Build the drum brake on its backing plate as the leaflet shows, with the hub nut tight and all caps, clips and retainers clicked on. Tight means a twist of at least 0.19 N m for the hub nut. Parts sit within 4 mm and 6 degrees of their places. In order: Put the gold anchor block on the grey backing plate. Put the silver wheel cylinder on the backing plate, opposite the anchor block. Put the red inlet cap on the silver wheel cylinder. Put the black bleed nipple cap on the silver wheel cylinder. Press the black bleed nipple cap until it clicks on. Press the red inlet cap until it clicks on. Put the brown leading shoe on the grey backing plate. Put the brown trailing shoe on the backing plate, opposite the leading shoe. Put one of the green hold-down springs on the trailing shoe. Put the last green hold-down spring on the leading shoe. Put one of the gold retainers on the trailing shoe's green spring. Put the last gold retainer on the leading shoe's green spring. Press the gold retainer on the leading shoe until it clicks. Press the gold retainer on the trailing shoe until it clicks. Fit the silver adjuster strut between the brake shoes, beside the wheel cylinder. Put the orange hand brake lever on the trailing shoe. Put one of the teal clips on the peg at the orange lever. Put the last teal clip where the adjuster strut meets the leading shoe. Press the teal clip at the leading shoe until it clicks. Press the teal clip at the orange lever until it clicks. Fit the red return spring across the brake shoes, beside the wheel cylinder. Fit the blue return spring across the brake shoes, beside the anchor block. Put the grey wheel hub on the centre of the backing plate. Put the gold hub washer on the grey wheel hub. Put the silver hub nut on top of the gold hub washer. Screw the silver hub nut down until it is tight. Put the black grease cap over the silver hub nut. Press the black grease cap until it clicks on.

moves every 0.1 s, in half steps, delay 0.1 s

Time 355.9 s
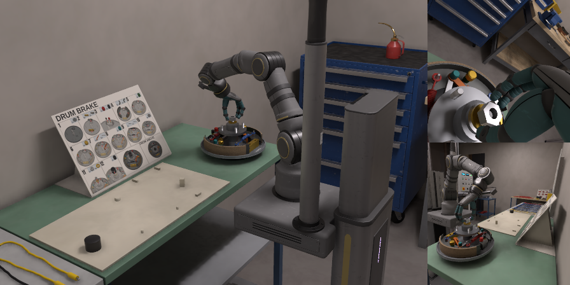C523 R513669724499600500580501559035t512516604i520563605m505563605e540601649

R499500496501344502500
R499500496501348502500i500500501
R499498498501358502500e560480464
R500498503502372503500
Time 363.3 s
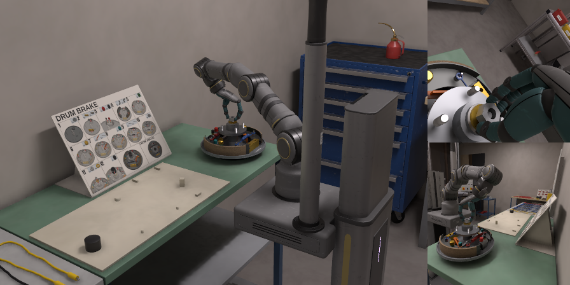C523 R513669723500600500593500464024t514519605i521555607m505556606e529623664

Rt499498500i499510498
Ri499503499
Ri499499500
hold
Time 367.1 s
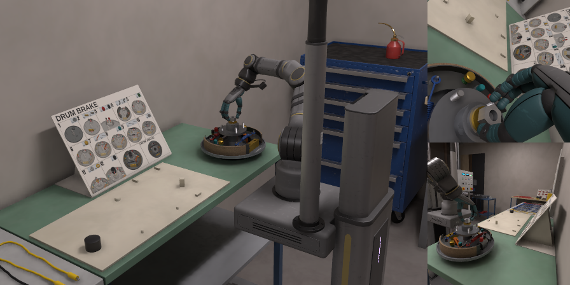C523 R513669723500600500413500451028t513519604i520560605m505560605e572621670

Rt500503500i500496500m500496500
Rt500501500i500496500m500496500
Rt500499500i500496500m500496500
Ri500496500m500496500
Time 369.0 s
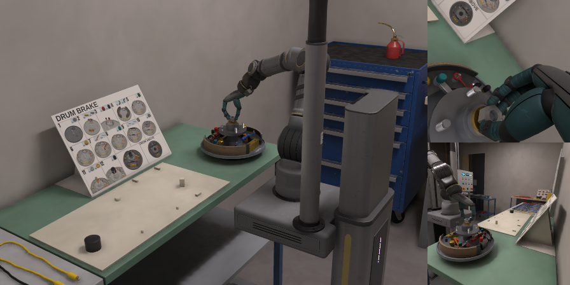C523 R513669723501600499415501553018t512523604i520553605m505554605e574600649

R502502499501630502500t502514496
R502500499503622500500
R502500499503622500500
R502498499502630499500
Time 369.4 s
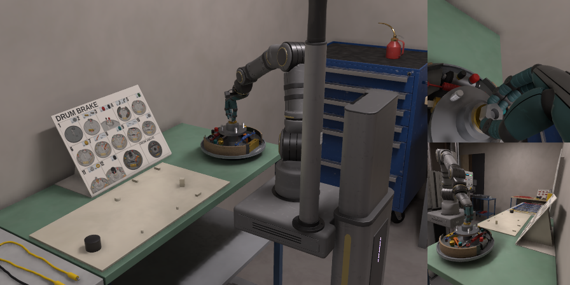C523 R513669723500600498467501594017t513525604i520554605m505556605e558592636

R503498500503642498500t501511497i499492498
R503498500502650496500e443528551
R503498500504656495500t500510497m500488496
R502500499502658493500
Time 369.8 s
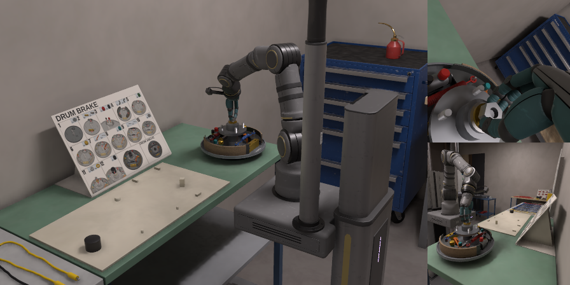C523 R513669723498600498536502593017t515525604i520555605m505556605e550593637

R500500497501658494500
R499500496501656494500
R499500496499656496500t498513496m500491497
R498500494498654497500
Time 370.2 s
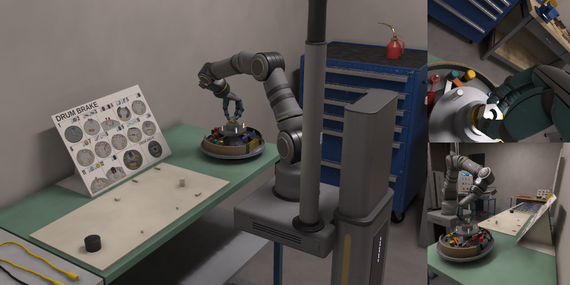C523 R513669724498600500593502537017t515524604i520553605m505554605e539602650

R498500494498640497500
R498500494498600497500
hold
R498498494499524498500
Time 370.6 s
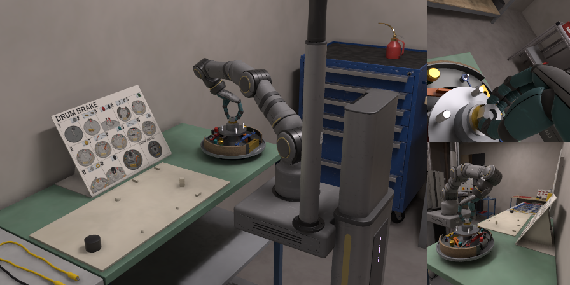C523 R513669724499600500595501470017t514523604i520553605m506554605e531619662

hold
hold
hold
Rt498509498i499496499m499495498
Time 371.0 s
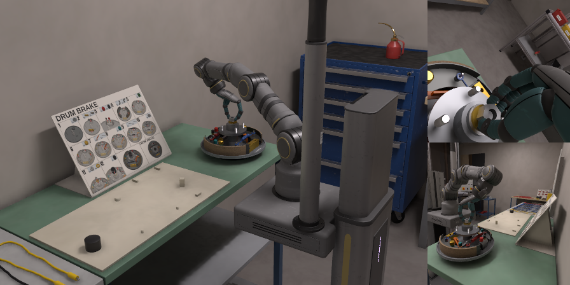C523 R513669724500600500593500464017t515523604i520553605m506554605e530622664

R498500497t499502500i500499500m500499500
Rt500499500i500501500m500501500
Rt500499500i500501500m500502500
Rt500498500i500502500m500502500
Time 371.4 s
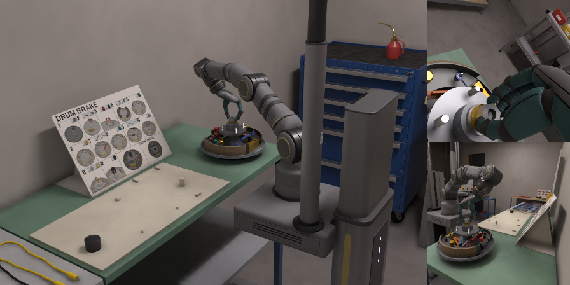C523 R513669723500600500593500464020t515522605i521555605m506555606e529623664

Rt499498500i500502500m500503500
Rt499493500i499507500m500508500
Rt498494500i499508500
Rt498496500m500505500
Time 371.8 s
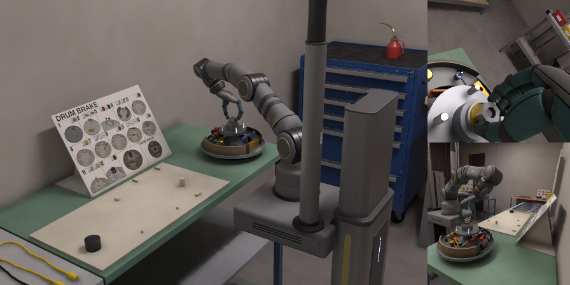C523 R513669723500600500593500464029t515518605i521559605m506560606e529623664

Ri500502500
hold
R500500500i500499500
R500500500500486500500
R500500500500448500500e519446473
R500500500501406502500
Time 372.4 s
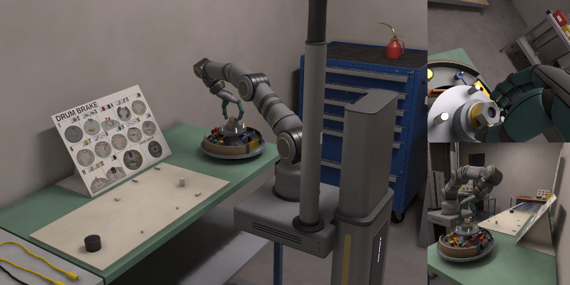C523 R513669723500600500594500465035t513515605i520563605m506563606e529622664

R500498500501372502500
R499498498501354502500
R500498497500348500500
R500498497502348499500
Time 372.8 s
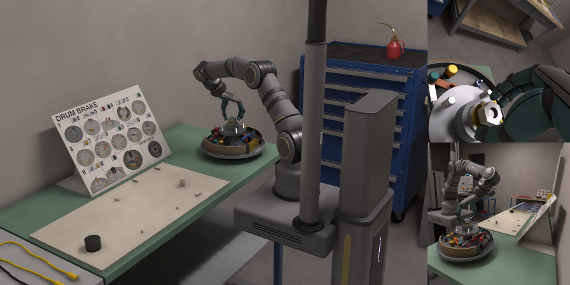C523 R513669724499600500598501518035t513515605i520563605m506563606e535608655

R499500496502346499500
R499500496501346502500
R499500496501346502500
R500500497501350502500
